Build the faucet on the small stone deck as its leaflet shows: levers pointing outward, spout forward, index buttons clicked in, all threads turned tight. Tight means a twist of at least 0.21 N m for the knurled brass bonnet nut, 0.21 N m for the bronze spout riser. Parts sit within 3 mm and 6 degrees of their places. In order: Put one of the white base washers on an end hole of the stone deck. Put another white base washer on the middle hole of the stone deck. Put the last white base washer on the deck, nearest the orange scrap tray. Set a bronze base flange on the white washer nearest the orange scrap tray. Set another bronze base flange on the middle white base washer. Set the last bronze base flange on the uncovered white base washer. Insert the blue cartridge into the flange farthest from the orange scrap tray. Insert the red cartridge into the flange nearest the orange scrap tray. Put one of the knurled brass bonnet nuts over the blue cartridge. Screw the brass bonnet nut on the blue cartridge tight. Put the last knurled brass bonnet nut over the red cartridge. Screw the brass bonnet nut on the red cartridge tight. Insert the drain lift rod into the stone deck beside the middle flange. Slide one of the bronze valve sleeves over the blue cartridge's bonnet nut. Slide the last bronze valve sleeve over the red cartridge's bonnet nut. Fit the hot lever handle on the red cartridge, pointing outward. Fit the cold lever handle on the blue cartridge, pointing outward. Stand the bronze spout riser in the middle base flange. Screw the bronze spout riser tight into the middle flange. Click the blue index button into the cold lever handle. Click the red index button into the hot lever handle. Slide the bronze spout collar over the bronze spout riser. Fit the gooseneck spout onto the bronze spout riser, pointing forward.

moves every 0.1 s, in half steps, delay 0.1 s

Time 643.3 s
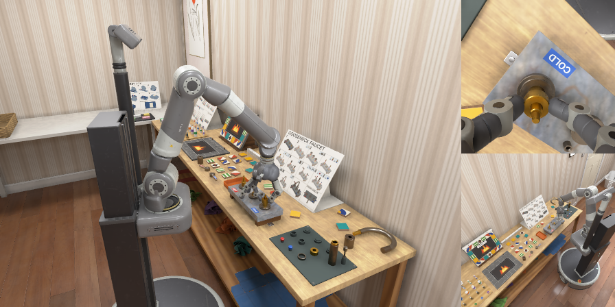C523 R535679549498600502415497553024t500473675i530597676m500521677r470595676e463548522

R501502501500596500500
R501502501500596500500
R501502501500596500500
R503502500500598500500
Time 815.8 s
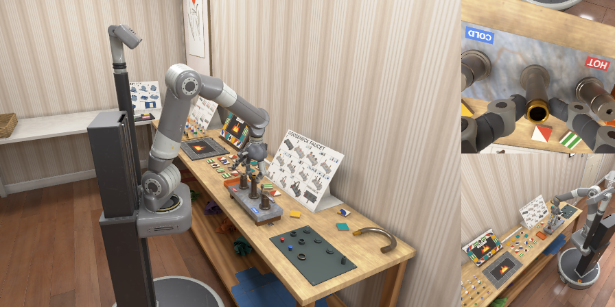C523 R524666572498600504450495586020t500476675i530618663m500520677r470618663e459547517

R501498501500598500500i500492506m500461479r500492506
R501498501500596500500i500492505r500492505
R501498501500594500500i500492505r500492505
R501498501500592500500
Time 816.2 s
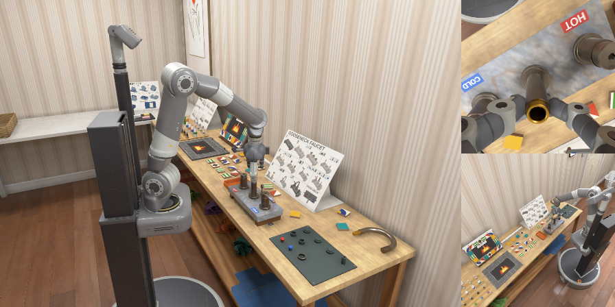C523 R524666572501600504523495597020t500476675i530608670m500520677r470608670e455546520

R501498501501590499500i500494503r500494503
R501498501501590499500
R501498501500590500500i500495502r500495502
R501498501500590500500i500495502r500495502
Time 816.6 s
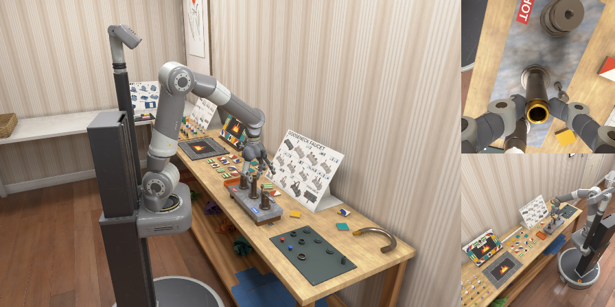C523 R524666572504600503580495560020t500476675i530601674m500520677r470601674e452545522

R501498501500590500500i500495502r500495502
R501498501500590500500
R503498500500592500500
R503498500500592500500
